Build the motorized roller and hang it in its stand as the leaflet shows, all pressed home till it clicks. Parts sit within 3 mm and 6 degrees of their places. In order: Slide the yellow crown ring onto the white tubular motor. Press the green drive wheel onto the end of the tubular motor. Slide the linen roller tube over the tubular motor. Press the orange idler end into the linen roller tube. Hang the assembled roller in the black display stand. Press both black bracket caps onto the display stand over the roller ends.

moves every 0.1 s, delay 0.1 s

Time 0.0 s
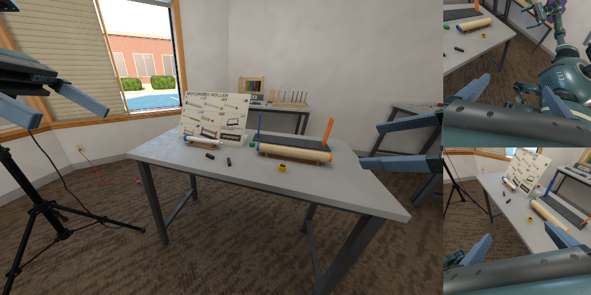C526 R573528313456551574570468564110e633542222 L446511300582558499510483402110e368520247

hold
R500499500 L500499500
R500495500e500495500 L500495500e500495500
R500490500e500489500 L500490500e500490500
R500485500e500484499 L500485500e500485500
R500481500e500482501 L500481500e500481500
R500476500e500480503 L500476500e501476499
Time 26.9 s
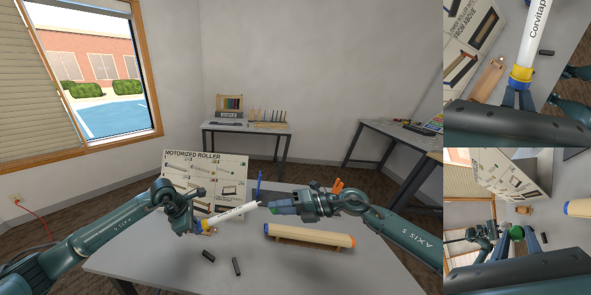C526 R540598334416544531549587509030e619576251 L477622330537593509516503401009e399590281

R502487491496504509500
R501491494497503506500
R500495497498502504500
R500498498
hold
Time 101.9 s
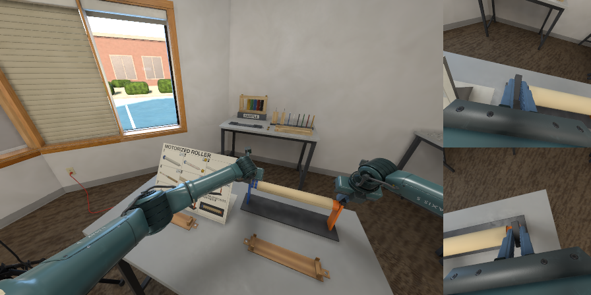C526 R616607353517590540592500460012e622555258 L532606388527569568593501463013e456572309

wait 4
R500501502
hold
R500501502
hold
hold
R500503502
R500505502 L500506500e499498501
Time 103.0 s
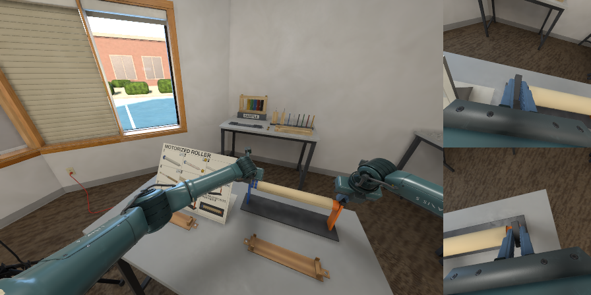C526 R616607353517590539592500460012e622555258 L532606389527568568593501463013e455571309

R501508503 L500505500e498495502
R501512503499500500500 L500504500e498495502
R501515504 L501503500
R501518504 L501502501500500500500
R502520504499500501500 L502501502
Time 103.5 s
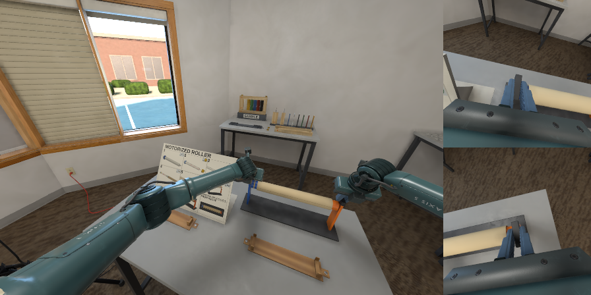C526 R617608354518590539592499460012e622555259 L532606389527569568593501463013e455569311

R502522505 L502501503
hold
hold
hold
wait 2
L503504505
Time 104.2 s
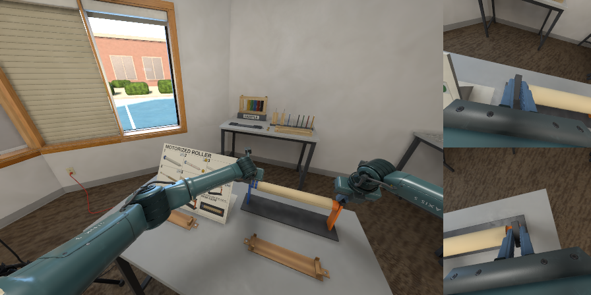C526 R617608354517590539592500460012e623556260 L532605389527568568593501463013e455569311

L503505506
L503506507
hold
hold
R501518505
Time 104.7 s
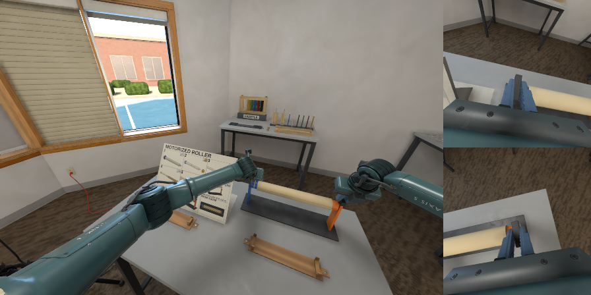C526 R617608354517590539592500460012e623556260 L532606390527568568593501463013e457569311

R501514504
R501509503
R500504502500500500500
R500500502
R500497501
